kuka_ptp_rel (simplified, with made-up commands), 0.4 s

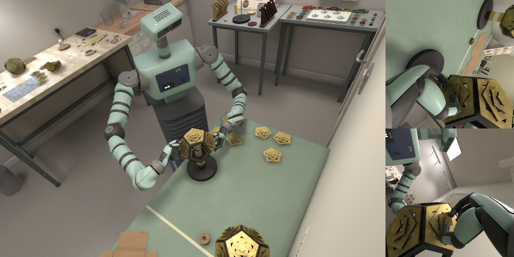R joints 73 47 -59 52 -41 112 34, 547 -130 216, -14 87 -48, -35 41 84, 8, tips 15 24 90, 15 52 90, 5 37 57. L joints 34 28 -25 102 95 -46 134, 532 3 146, 20 -87 44, -37 35 86, 7, tips 15 -25 89, 15 -52 91, 5 -37 56. Torso joints 218. Base. Camera 1117 -202 927, -67 16 -73, 39 91 -16

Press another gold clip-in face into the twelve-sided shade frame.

R: PTP_REL {A1 -2.53, A2 2.96, A3 1.79, A4 6.21, A5 3.49, A6 -7.82, A7 3.52}
R: GRIP(0.0)
R: SET_thumb({thumb_x 0.0, thumb_y 3.8, thumb_z -1.7})
R: SET_index({index_x 1.1, index_y -2.3, index_z -0.3})
R: SET_middle({middle_x 0.0, middle_y 0.0, middle_z -1.6})
L: PTP_REL {A1 1.73, A2 0.39, A3 0.01, A4 -2.69, A5 6.00, A6 -2.69, A7 -3.77}
L: GRIP(0.0)
L: SET_thumb({thumb_x 0.8, thumb_y -3.1, thumb_z -0.9})
L: SET_index({index_x 0.5, index_y 3.0, index_z -1.4})
L: SET_middle({middle_x 0.0, middle_y -1.0, middle_z -2.7})
